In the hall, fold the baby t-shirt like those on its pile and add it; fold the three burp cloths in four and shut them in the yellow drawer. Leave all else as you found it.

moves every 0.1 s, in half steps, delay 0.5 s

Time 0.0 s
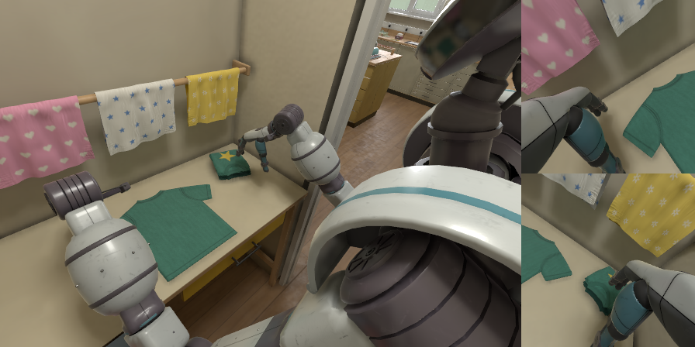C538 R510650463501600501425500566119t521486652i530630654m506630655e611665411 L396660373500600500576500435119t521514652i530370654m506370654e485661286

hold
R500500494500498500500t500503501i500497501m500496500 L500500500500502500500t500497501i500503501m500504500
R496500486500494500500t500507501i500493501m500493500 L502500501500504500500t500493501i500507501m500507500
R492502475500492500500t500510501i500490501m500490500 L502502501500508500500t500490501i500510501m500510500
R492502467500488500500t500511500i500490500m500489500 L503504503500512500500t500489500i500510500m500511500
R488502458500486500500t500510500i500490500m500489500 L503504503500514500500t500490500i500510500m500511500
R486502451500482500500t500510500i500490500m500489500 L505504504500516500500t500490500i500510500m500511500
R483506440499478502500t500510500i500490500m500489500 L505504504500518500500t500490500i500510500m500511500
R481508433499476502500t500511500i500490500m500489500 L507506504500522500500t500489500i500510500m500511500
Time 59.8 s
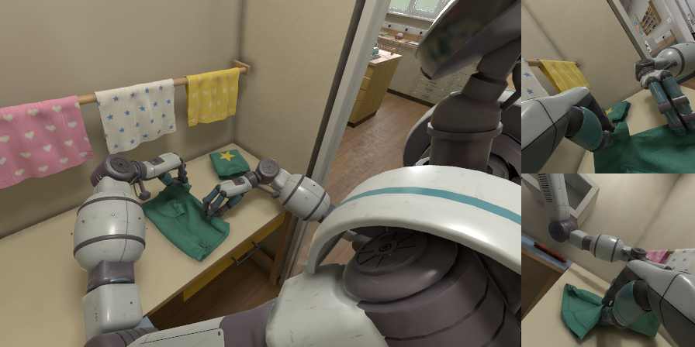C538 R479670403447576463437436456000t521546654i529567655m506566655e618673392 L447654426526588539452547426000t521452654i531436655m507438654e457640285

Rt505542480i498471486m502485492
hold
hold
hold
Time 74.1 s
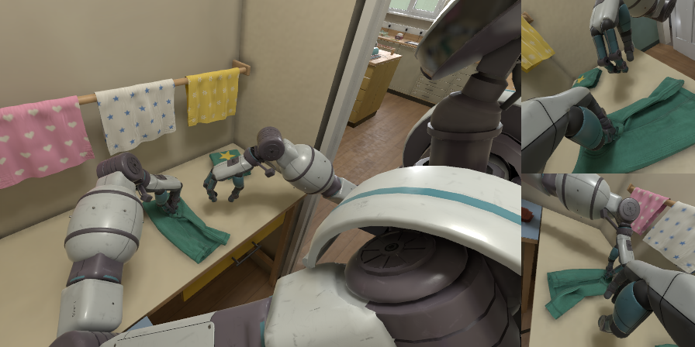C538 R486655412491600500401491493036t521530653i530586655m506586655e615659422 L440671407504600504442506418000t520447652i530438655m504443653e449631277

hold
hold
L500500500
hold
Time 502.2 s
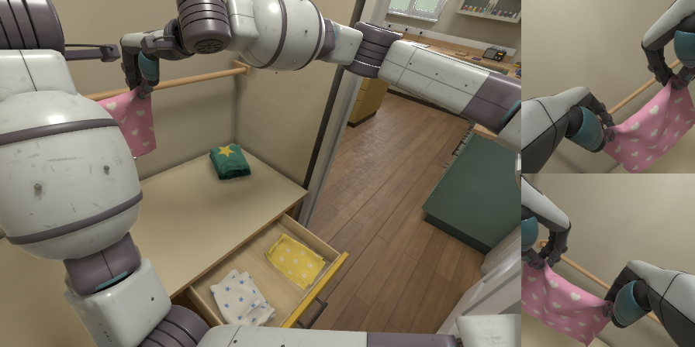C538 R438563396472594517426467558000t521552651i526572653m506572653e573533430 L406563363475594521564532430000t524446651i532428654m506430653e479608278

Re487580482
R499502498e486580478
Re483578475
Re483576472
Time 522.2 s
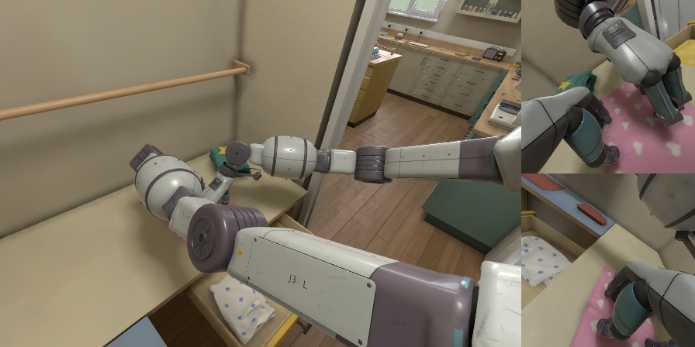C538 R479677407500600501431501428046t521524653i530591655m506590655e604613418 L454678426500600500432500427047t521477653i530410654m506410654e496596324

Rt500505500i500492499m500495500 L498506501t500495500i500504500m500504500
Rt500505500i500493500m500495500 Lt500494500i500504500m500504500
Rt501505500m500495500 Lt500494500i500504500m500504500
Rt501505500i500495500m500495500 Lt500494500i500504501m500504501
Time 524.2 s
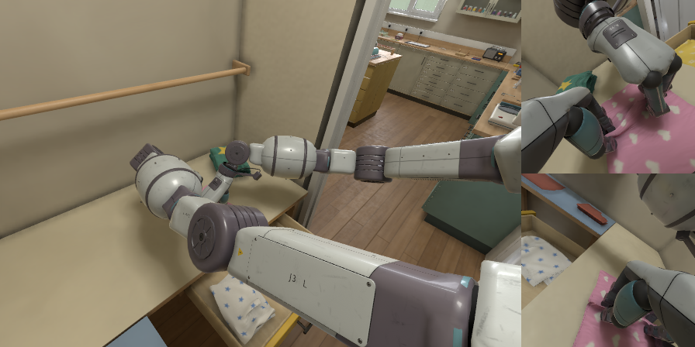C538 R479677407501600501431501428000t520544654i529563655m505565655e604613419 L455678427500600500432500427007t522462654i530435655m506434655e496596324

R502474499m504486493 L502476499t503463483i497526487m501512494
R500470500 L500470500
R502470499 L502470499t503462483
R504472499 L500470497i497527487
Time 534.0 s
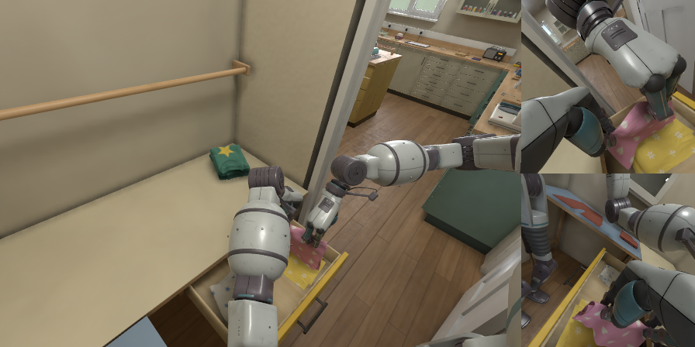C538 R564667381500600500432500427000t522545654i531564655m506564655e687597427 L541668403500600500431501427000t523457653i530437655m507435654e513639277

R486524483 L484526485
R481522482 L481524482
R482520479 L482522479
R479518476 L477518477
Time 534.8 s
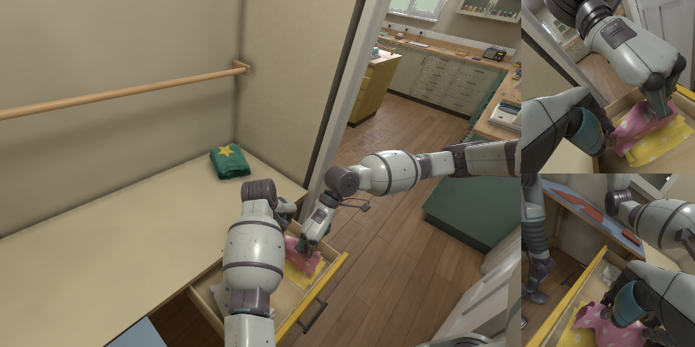C538 R559676376500600500432500427000t522545654i531564655m506564655e682605425 L536678398500600501431501427000t523457653i530437655m507435654e513641270

R478516474 L477514477
R478516474 L477514477e500502479
R479516476 L479516476
R477516477 L479518476
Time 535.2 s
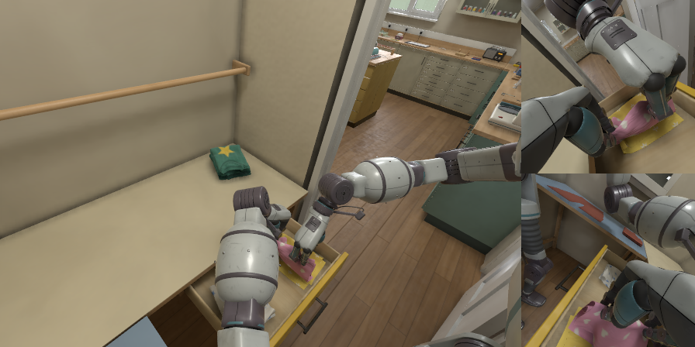C538 R554679371500600500432500427000t522545654i531564655m506564655e676610423 L531681393500600501431501427000t523457653i530437655m507435654e511641265

R477518477 L477516477498500501500
R479520476 L479518479
R480522477 L479520479
R482524479 L480522480
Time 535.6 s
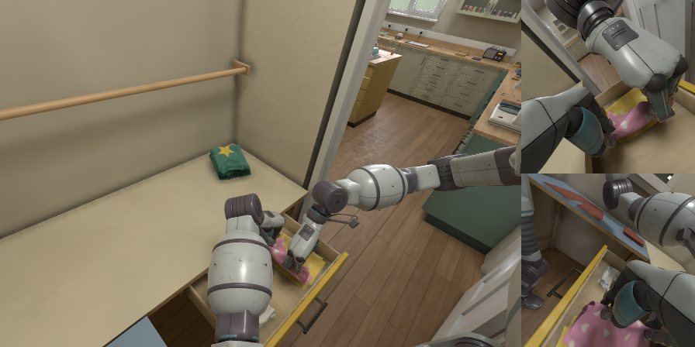C538 R550682366500600500432500427000t522545654i531564655m506564655e671616420 L527684388501600501431501427000t523457653i530437655m507435654e510641260

R482524479 L482522479
R481524482 L482522479
R481524482 L482522479
R481524482 L481522482
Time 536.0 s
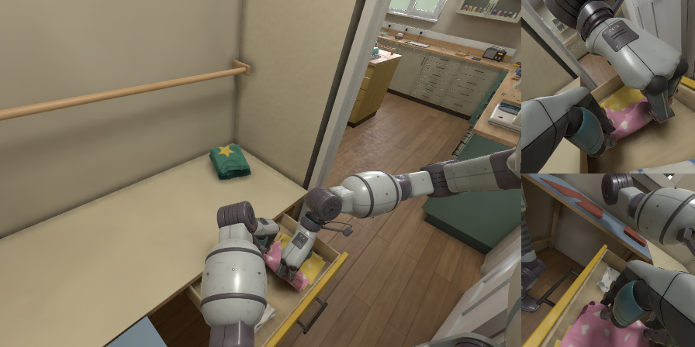C538 R545687361500600500432500427000t522545654i531564655m506564655e666621417 L522688383500600500431500427000t523457653i530437655m507435654e509640255

R483526480 L483522483
R484522482501500502500 L484520485
R487518485 L487518485
R488514486 L488516486
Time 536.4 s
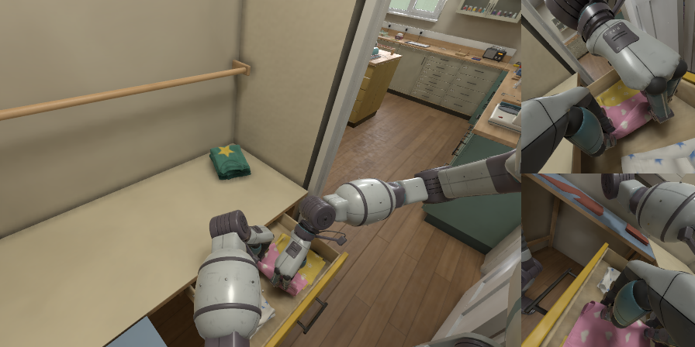C538 R541692357500600500432500427000t522545654i531564655m506564655e662625414 L518692378500600500431500427000t523457653i530437655m507435654e509640251

R489512488 L491512489
R492510494 L491508492
R496508495 L495506494
R497504497 L497504497
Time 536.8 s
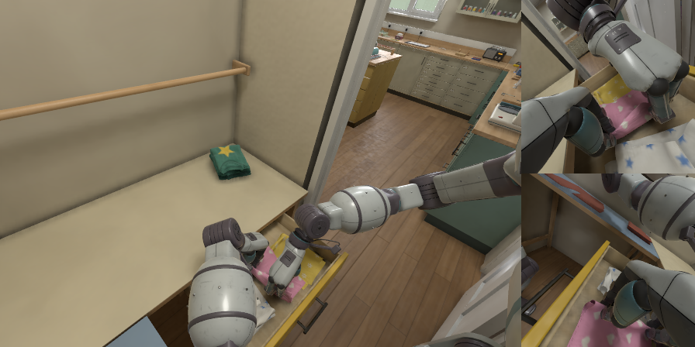C538 R538697354500600500432500427000t522545654i531564655m506564655e658629411 L514697375500600500431500427000t523457653i530437655m507435654e508640248

L499502498
hold
hold
R497502497 L497500497
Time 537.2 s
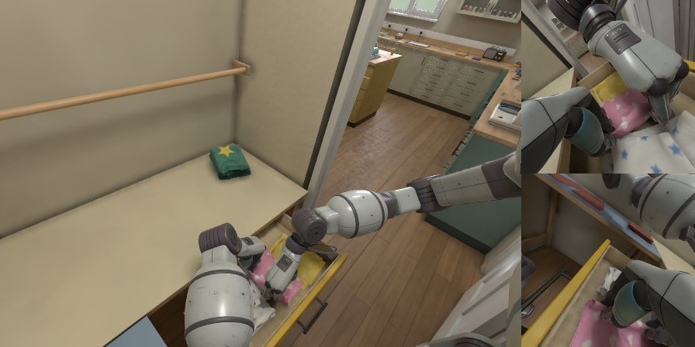C538 R536699352500600500431500427000t522545654i531564655m506564655e657630409 L513699373500600500431500427000t523457653i530437655m507435654e508640246

R496502495 L496500495
R495502494 L495500494
R495500494 L495500494
R496500495
hold
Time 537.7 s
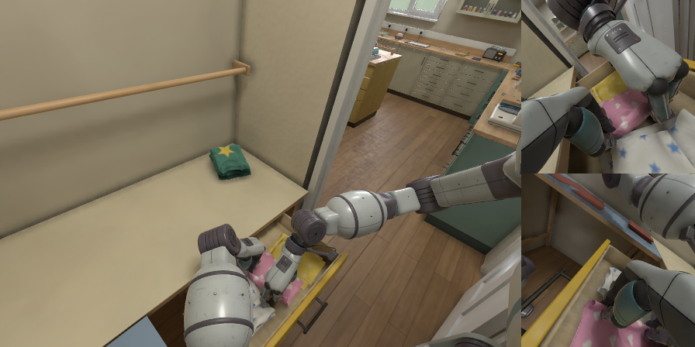C538 R536699352499600500431500427000t522545654i531564655m506564655e656630409 L513699373500600500431500427000t523457653i530437655m507435654e508639246

hold
R499498498i497472486 L497500500
R496498495t504533486i498479490m501491494 L495498497t502469487i498520491m499507496
R493496492t501512495i499498497m500504497 L493496492t500488496i499500498m499496499
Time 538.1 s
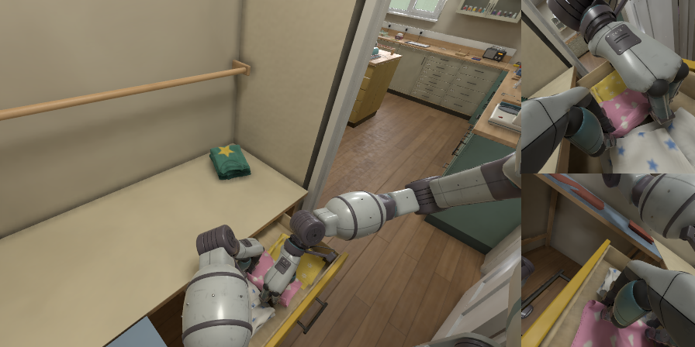C538 R535699350500600500431500427000t522545654i531564655m506564655e655631408 L512699372500600500431500427000t523457653i530437655m507435654e508639245

R493496492t500494499i500513500m500515500 L492496491t499505500i499484501m499486501
R493494492t501488500i502514499m499516500 L493496492t498509501i499481501m500485501
R493494492t500485501i501517499m500513500 L493494492t498513501i500482499m500487501
R492496494t500492501i500508500m500505500 L495494494t499507500i500493499m500495500
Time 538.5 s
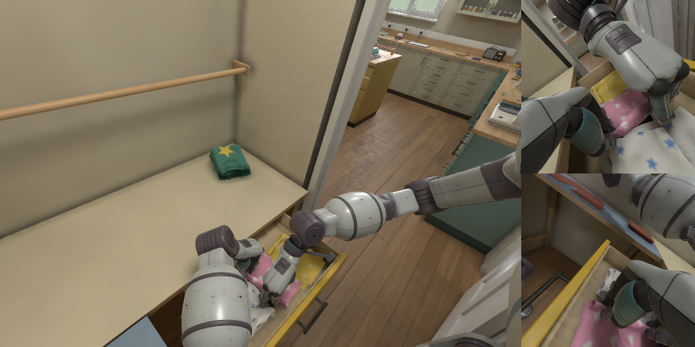C538 R534699350499600500431500427000t521545654i529564655m506564655e655631408 L511699371500600500431500427000t523457653i530437655m507435654e508639245

R493496495t500498500 L495496494t500502500i500499499
R496494495t500501500i500499500m500499500 L496494495m500501500
R497490497i500499500 L497490497
R497484497i500499500 L497484497i500501500
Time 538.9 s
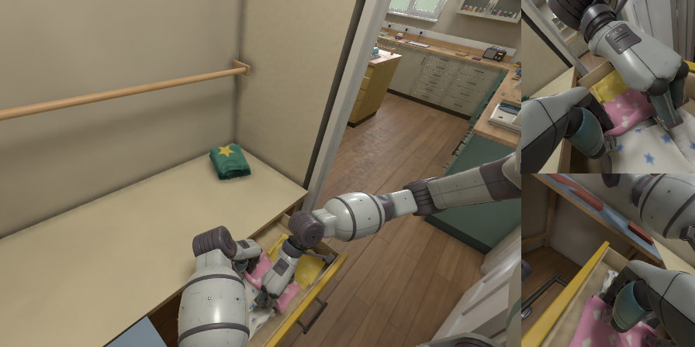C538 R533698348499600500431500427023t521536653i530579654m506581654e653632407 L510698370500600500431500427024t521463653i530419655m506419654e507638243

R499476498 L497480497
R499470498 L497472497
R499466498 L499464498
R500462500 L500456503500498500500
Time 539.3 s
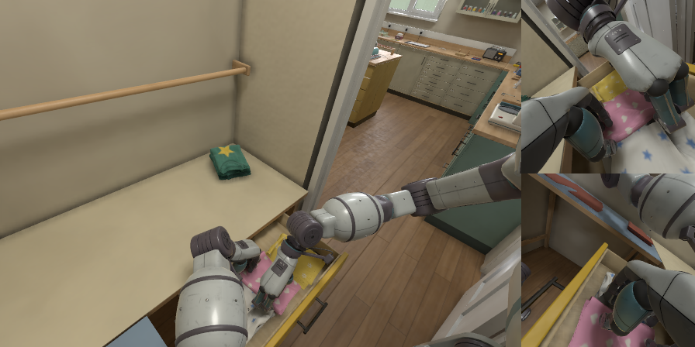C538 R532697347499600500431500427027t521534653i530582654m506582654e652632407 L509696369500600500431500427027t521466653i530418654m506418654e506638242

R501460502 L500452506500496500500
R505458503 L501446510500494500500
R508458506499500498500 L502442514499492498500
R509458508 L501442520499492498500
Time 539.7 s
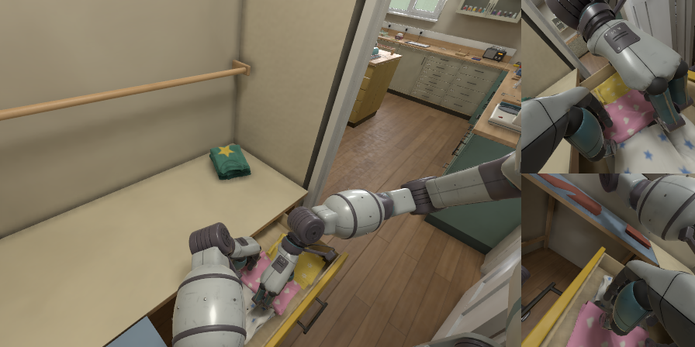C538 R531691347499600501431500427026t521535653i530581655m506582654e652631408 L508691368500600500431500427026t521466653i530419654m506418654e504636241

R512462508 L500448521500492500500
R514466509 L496454522502490499500
R514468509 L488458526503486497500
R514470509 L481460533506482498500e503504521
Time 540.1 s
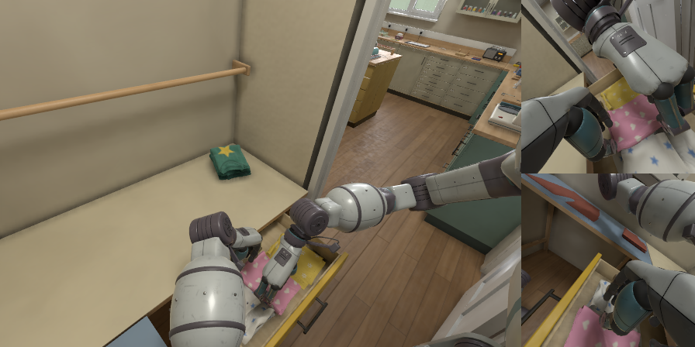C538 R533682348499600500431500427026t521535653i530581655m506582654e652629411 L508679370500600500435500424026t521466653i530419654m506418654e502635242

R515472508 L475464538506482498500e504504526
R518474508 L467466545504482499500
R521474508 L458466550504482499500
R522478510 L457472554503484497500
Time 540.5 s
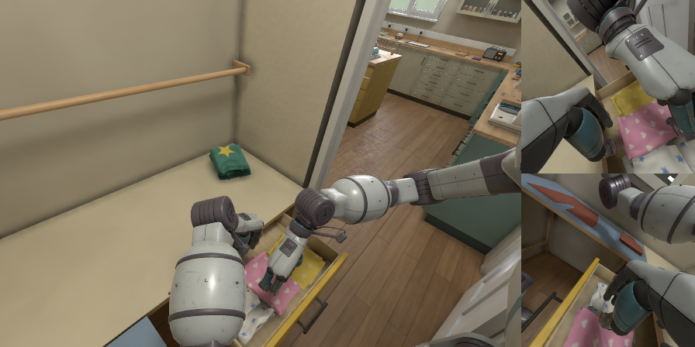C538 R535674349500600500431500427026t521535653i530581655m506582654e654626414 L507669375501600501441501419026t521466653i530419654m506418654e500634246

R522480510 L455476555504484499500
R521482508 L457478551504486499500
R517486507 L463486543504488499500
R514490504 L469490535503490500500
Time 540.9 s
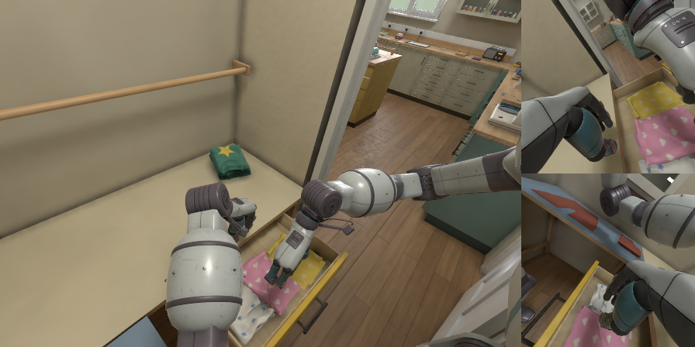C538 R539668351500600500431500427026t521535653i530581655m506582654e657623417 L501661385502600504452505412026t521466653i530419654m506418654e500634253

R510496505 L479494524503494500500
R505498503 L488496513
hold
hold
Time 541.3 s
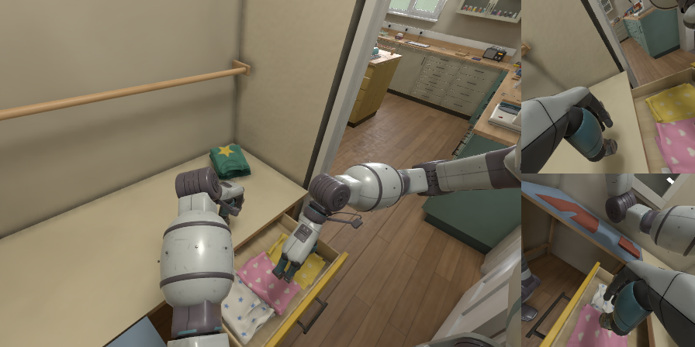C538 R543664353500600500431500427026t521535653i530581655m506582654e661620419 L492657395504600507461508408026t521466653i530419654m506418654e498632262

hold
R506500495t500503500i500497500m500497500
R515502490501500502500t500504500i500495500m500495500
R522502483t500504500i500495500
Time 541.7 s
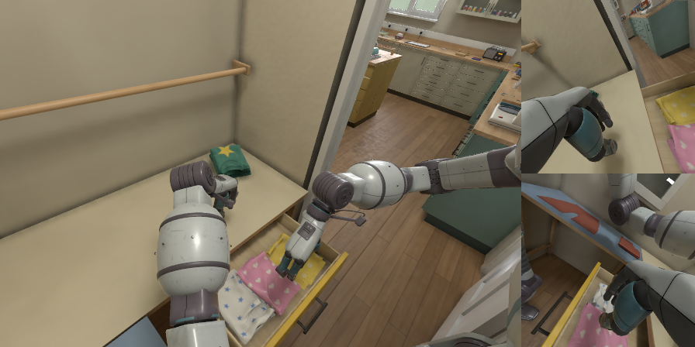C538 R545664354500600500431500427026t521535653i530581655m506582654e662619420 L489656399504600508464509407026t521466653i530419654m506418654e498631265

R528504478503500503500t500504500i500495500m500495500
R534506475t500504500i500495500m500495500
R540508473503500503500i500495500m500495500
R545512469504500505500t500504500i500495500m500495500
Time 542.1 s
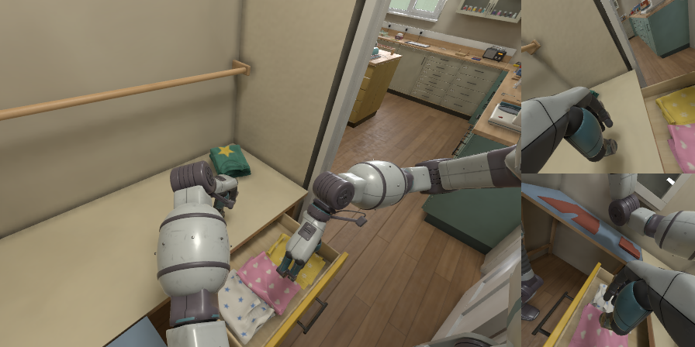C538 R546664353500600501431500427021t521537653i530579655m506579654e664619419 L489656399503600508464509407026t521466653i530419654m506418654e498631265

R545516466504500505500t500504500i500495500m500495500
R545518466503500503500t500504500i500495500m500495500
R545520469504500502500t500504500i500495500m500495500
R542524472505500503500t500504500m500496500
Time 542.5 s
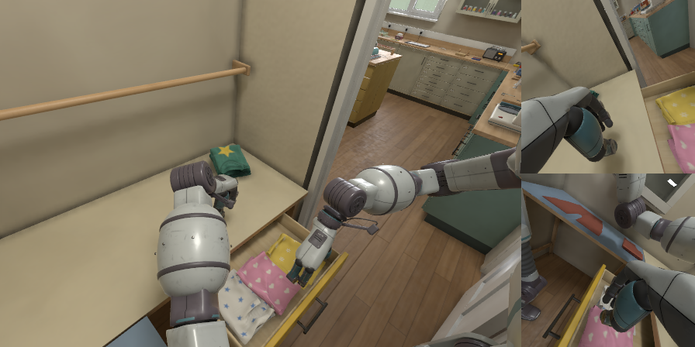C538 R553665348498600502431500427011t521541653i530572655m506573654e670619418 L489656399503600508464509407026t521466653i530419654m506418654e498631265

R539526474504500505500t500504500
R539532474t500504500
R539540474503500503500t500504499i500496499m500498499
R536548474503500503500t501515494i499488495m500495497
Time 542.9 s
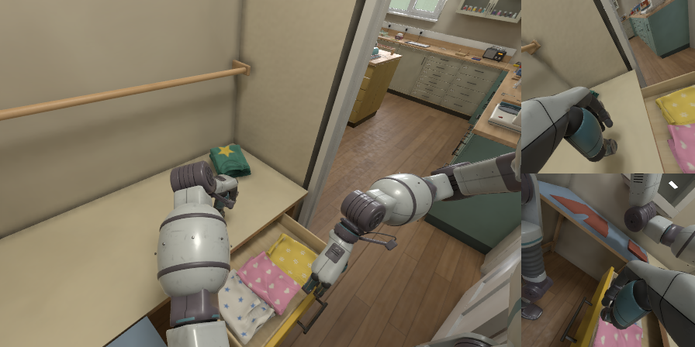C538 R562669341495600505431500427000t522546653i530567655m506567655e678619414 L489656399503600508464509407026t521466653i530419654m506418654e498631265

R533552477503500503500t502520492i499485494m500493497
R527556482503500503500t501511496i500491496m500497499
R519556486503500503500t501503499i501497499m500501501
R510556494t501499500i500499500m500502501
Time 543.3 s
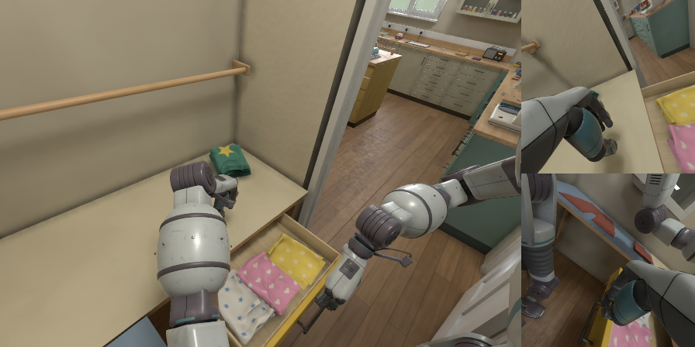C538 R570675335492599508431500427000t522549653i530565655m506564654e687619410 L489656399503600508464509407026t521466653i530419654m506418654e498631265

R503554497
R498552501i500498499
R498548501
R500540503
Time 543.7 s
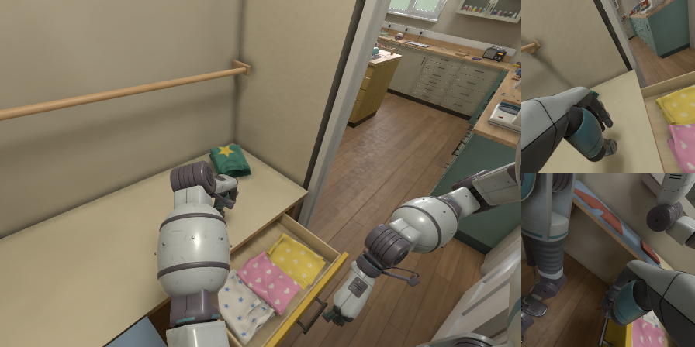C538 R576687331490599509431500428000t521551652i530564655m506561653e693621404 L489656399503600508464509407026t521466653i530419654m506418654e498631265

R500534503
R497526503t500502499
R497518503
R498508501
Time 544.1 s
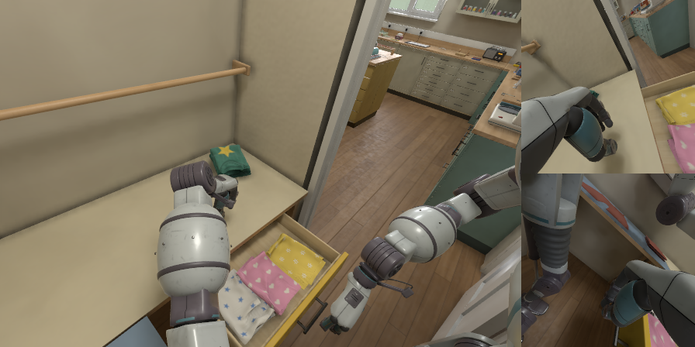C538 R576698331490599510431500428000t521549653i530564655m506563654e693623402 L489656399503600508464509407026t521466653i530419654m506418654e498631265

hold
Rt501502500
Ri499498499
hold
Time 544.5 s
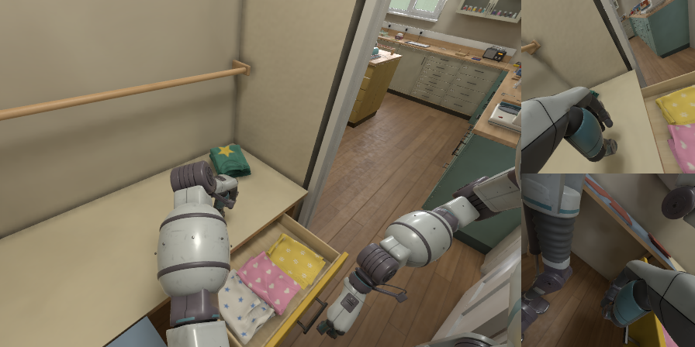C538 R576704332490599510431500427000t521549652i531564655m506563654e692624401 L489656399503600508464509407026t521466653i530419654m506418654e498631265

R497502503
R492502507501500502500
R489500509
R488500511
R485500513
R483500517
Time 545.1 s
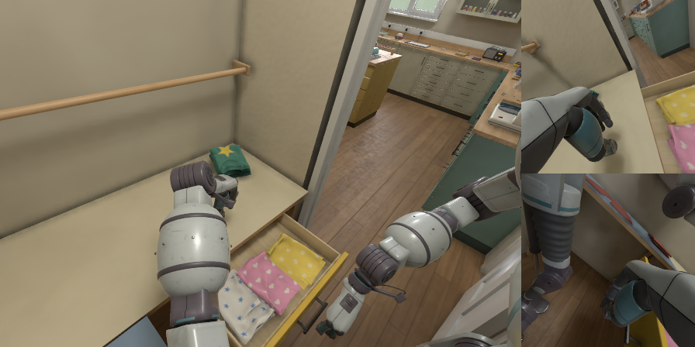C538 R575704332490599510431500427000t521550653i530565654m506563654e692624401 L489656399503600508464509407026t521466653i530419654m506418654e498631265

R479500521501500502500
R473500527i500497499
R468500530501502502500
R465500533
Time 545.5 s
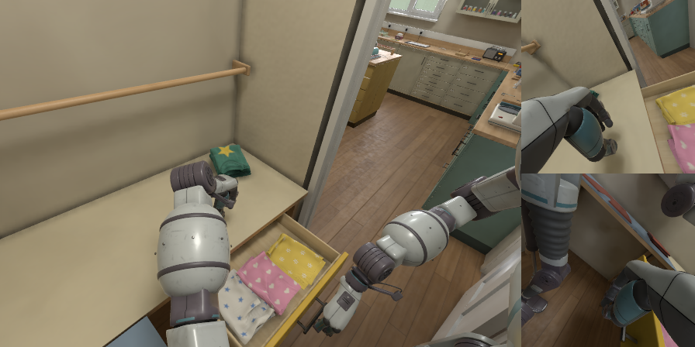C538 R573704334490599510431500427000t521550653i530565654m506563654e691624402 L489656399503600508464509407026t521466653i530419654m506418654e498631265

R465500533501502502500
R464500534
R464500534501502502500
R463500537
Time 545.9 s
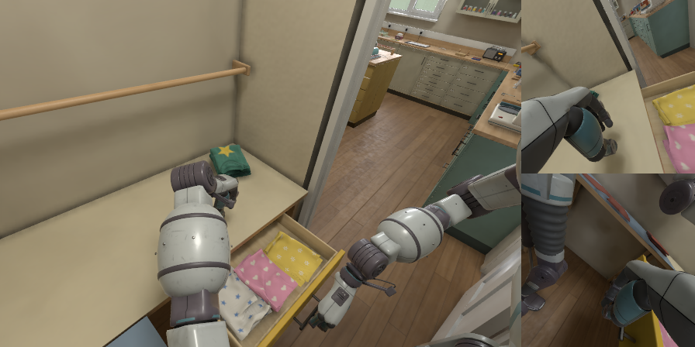C538 R569704338488599511432500427000t521550653i530564654m506562654e688624404 L489656399503600508464509407026t521466653i530419654m506418654e498631265

R463500537501502502500
R462498536
R464500534501502502500
R464500534
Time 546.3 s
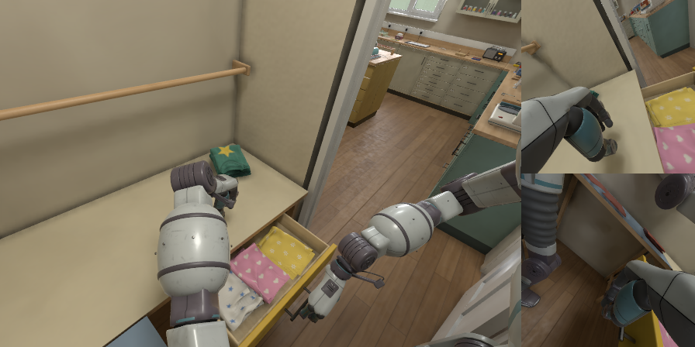C538 R562705344487599512432500427000t521549653i530564654m506562654e683624407 L489656399503600508464509407026t521466653i530419654m506418654e498631265

R464500534501502502500
R462500536503502503500
R462498536
R463498537
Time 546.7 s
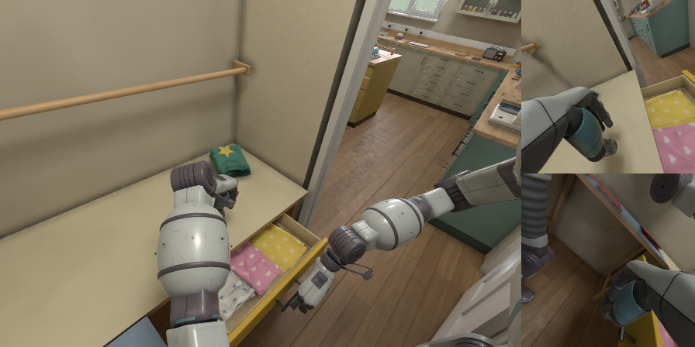C538 R556705350486598513432500427000t521549653i530564654m506562654e678624409 L489656399503600508464509407026t521466653i530419654m506418654e498631265

R463498537501502502500
R462500536
R464500534501502502500
R462498536501502502500
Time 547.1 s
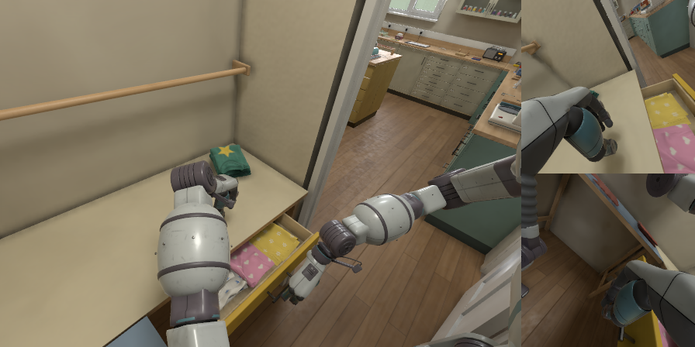C538 R549705356485598514432500427000t521549653i530564654m506562654e674624411 L489656399503600508464509407026t521466653i530419654m506418654e498631265

R464498534501502502500
R462498536501502502500
R464500534501502502500
R462498536501502502500
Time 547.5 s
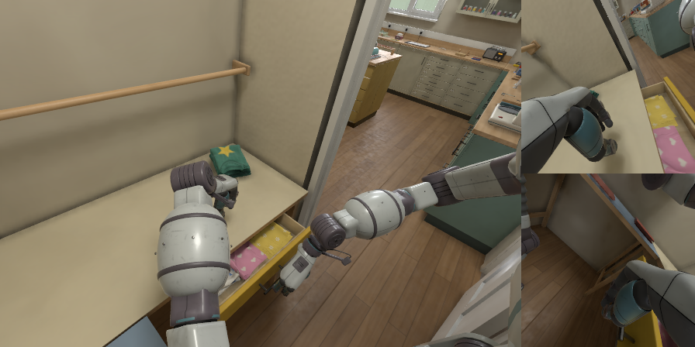C538 R543705363484598515432500427000t521549653i530564654m506562654e669623414 L489656399503600508464509407026t521466653i530419654m506418654e498631265

R464498534501502502500
R467498532501502502500
R470500529501502502500
R471498528501502502500
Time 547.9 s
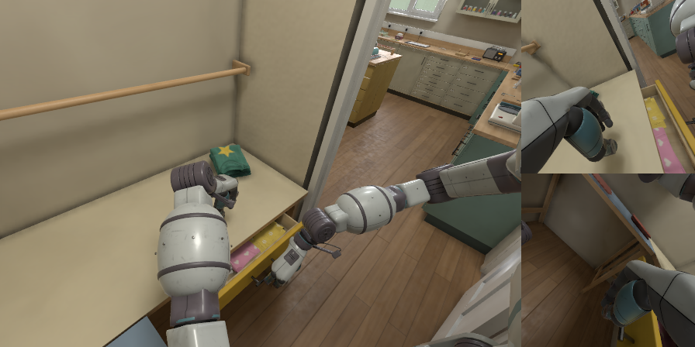C538 R536705369483597516432500427000t521549653i530564654m506562654e664623415 L489656399503600508464509407026t521466653i530419654m506418654e498631265

R474498525
R476498524501502502500
R480498520
R482498519
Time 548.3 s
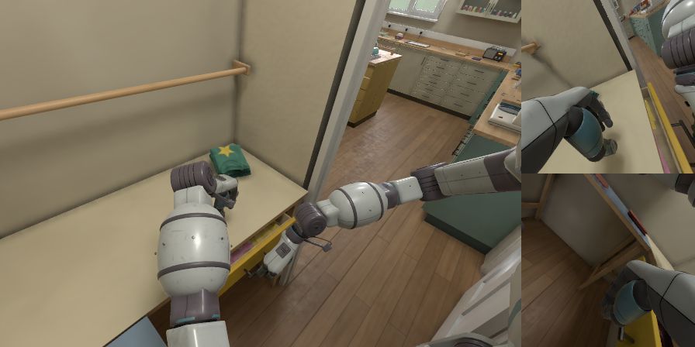C538 R530705375482597517432500427000t521549653i530564654m506562654e659623417 L489656399503600508464509407026t521466653i530419654m506418654e498631265

R483498514
R486498512
hold
hold
